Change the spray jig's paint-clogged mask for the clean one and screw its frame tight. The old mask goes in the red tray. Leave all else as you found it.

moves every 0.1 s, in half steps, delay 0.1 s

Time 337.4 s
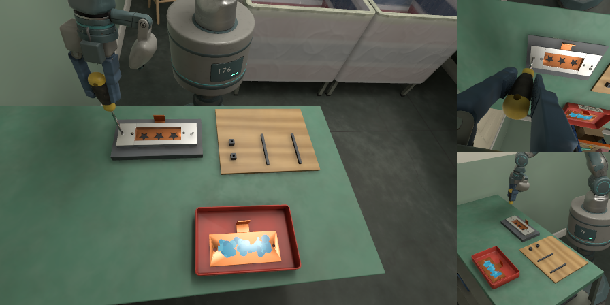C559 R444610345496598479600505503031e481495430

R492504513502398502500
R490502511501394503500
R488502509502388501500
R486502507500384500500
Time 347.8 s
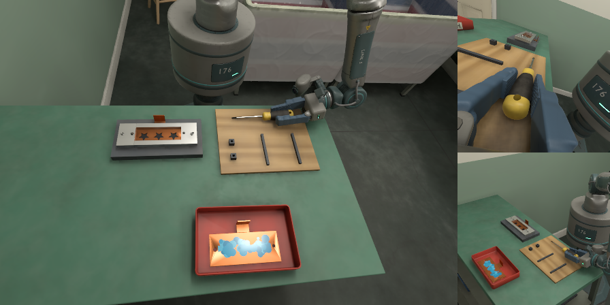C559 R552647378405527484483500599031e576547416

hold
hold
hold
hold
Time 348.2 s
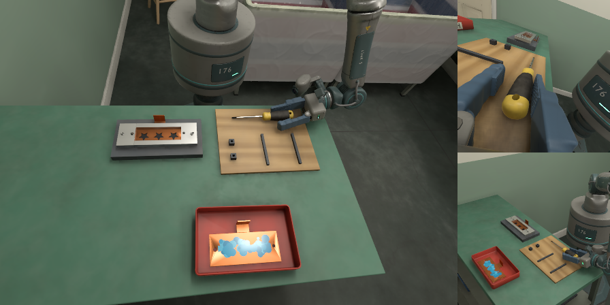C559 R552647378405526484483500599052e576547416

hold
hold
R494498499
hold
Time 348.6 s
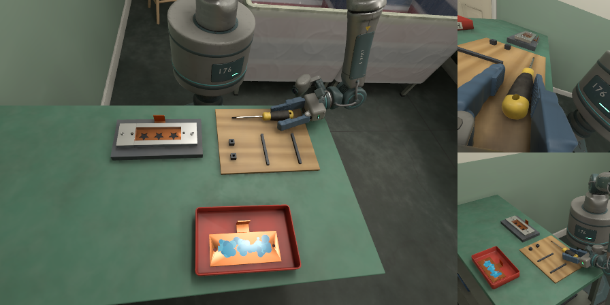C559 R552647378405526484483500599052e576547416

hold
hold
hold
hold
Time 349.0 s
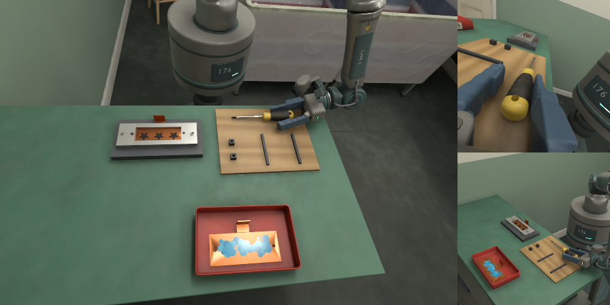C559 R552647378405526484483500599052e576547416

hold
hold
R497484504
R497468506
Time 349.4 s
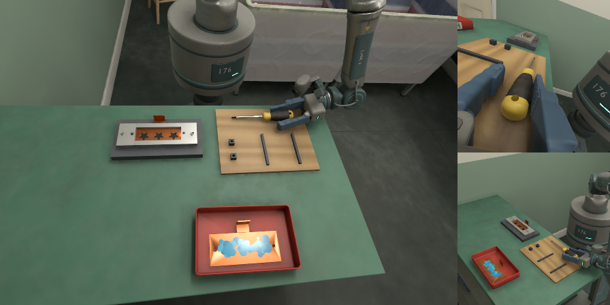C559 R552647378405526484483500599052e576547416

R497448506
R494432499500500500496
R470430487500490502500
R442440472499480506491
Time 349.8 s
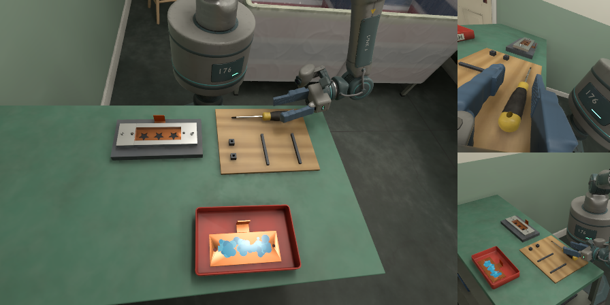C559 R551635378405527483482500598051e573539418

R418462461498472508500
R406482454498466510494
R402492451495462509500
R402494450495462507494
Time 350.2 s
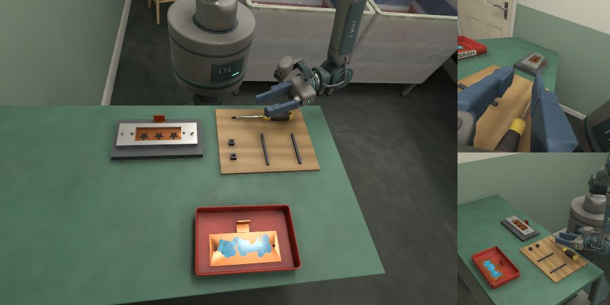C559 R533628369410520462461500592037e565528418

R401494452497462507500
R403494452495462509495
R404496453493462507500
R402496453493464505494
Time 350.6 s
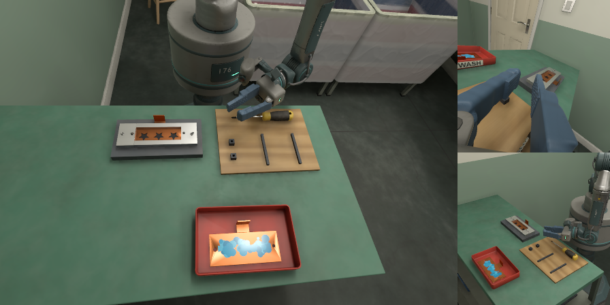C559 R512627358423513437437500577026e555525411

R402496454495464506500
R408496457494464506497
R422502463493468504500
R439508471494474502500
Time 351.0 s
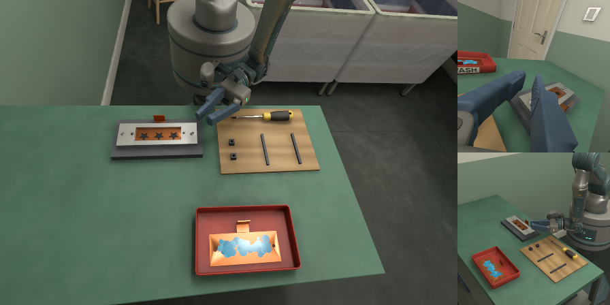C559 R492626348442508419419500558017e535527396

R464522484497484502500
R485534496
R498536501
R499530503
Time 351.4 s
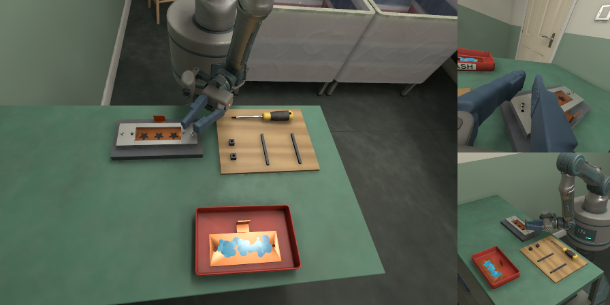C559 R485632344450505414414500550017e521534386

R499516503
R499504503
hold
hold
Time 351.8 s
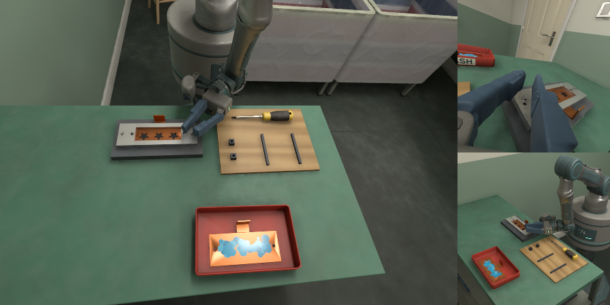C559 R485636344450505414414500550017e522540384

hold
hold
R502496503
R504496502
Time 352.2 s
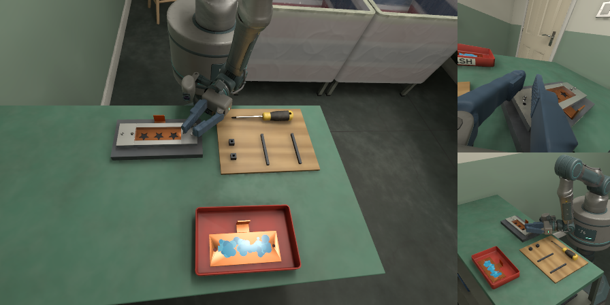C559 R485636344450505414414500550017e522540384

hold
hold
hold
hold
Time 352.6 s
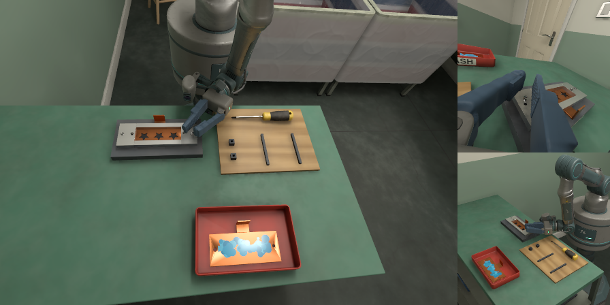C559 R486636344450505414414500550017e522539384

hold
hold
hold
hold
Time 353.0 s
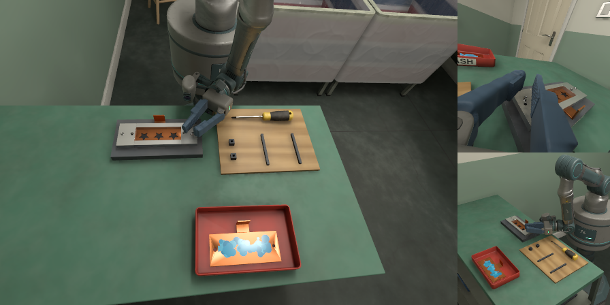C559 R486636344450505414414500550017e522539384

hold
hold
hold
hold
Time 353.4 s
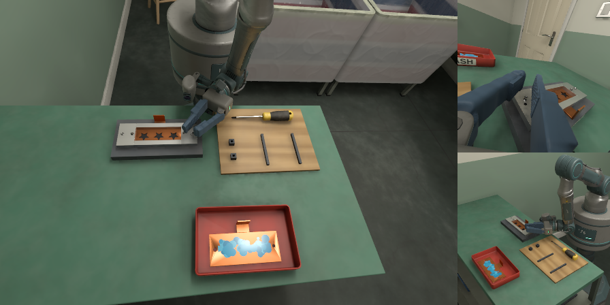C559 R486636344450505414414500550017e522539384

R499500503
R501502502
R501504502
R500506500
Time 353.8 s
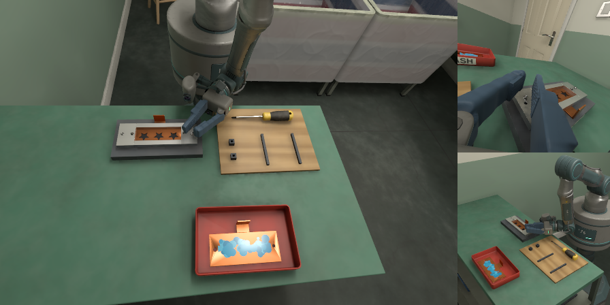C559 R486636344450505414414500550017e522540383

R500506500
R499506503
R500506504
R501506502
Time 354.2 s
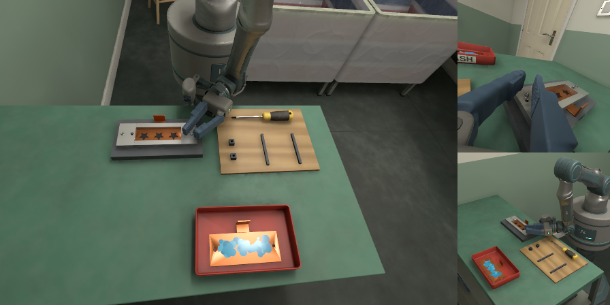C559 R485638344450505414414500550017e522542383

R501506502
R499504503
R499504503
R501504502
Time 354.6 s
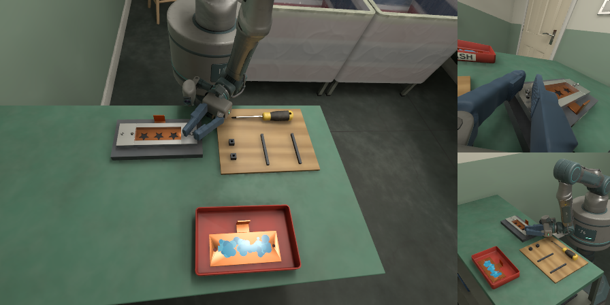C559 R485640344450505414414500550017e523544382

R501504502
R501498502
hold
hold
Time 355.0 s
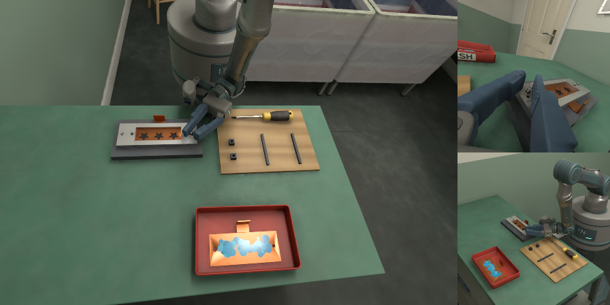C559 R485640344450505414414501550017e523544381

hold
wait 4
R501498502
R503498501498500501490
hold
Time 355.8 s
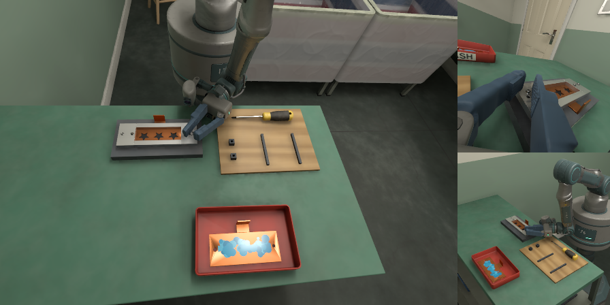C559 R486640344450505414414500550016e523544381

hold
R502500503
hold
R507500503502498499500
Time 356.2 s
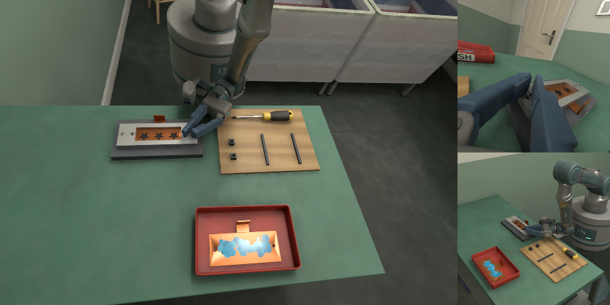C559 R485640344449504414414500551005e523545381

hold
hold
hold
R503498505500500500509
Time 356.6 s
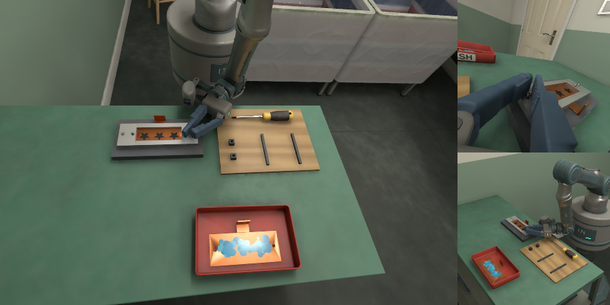C559 R485640343450505414414500551005e522545381

R502498506
R499498506
R499498503
R498498501
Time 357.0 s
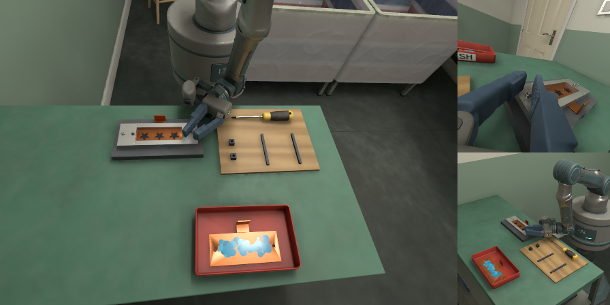C559 R485640344450505414414501550015e522545381

hold
R501498504
R502498506
R503498508
R503498508
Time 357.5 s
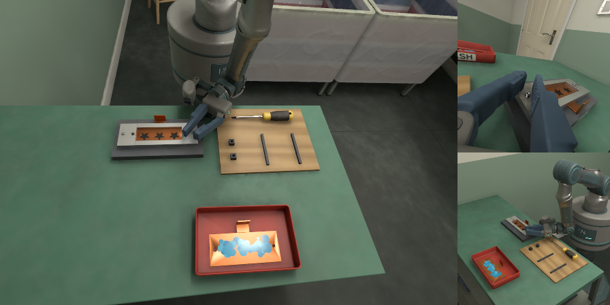C559 R485640344450505414414501550015e523545381

R504498509
R506498508
hold
hold
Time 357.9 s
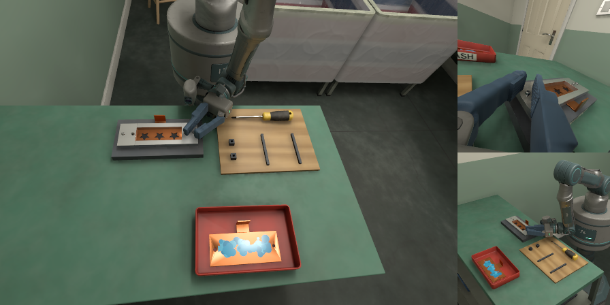C559 R486640345450505414414501550015e524545381

R499498503
hold
R499496503
R499490503
R499482503
R499470503
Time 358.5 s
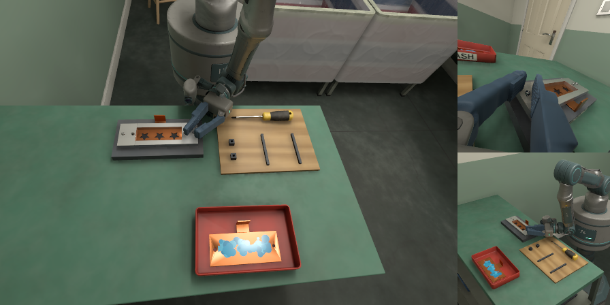C559 R486639345450505414414501550015e524544382

R503462505500500500503
R516454511502506499500
R535454520504514499508
R560468530503526498500
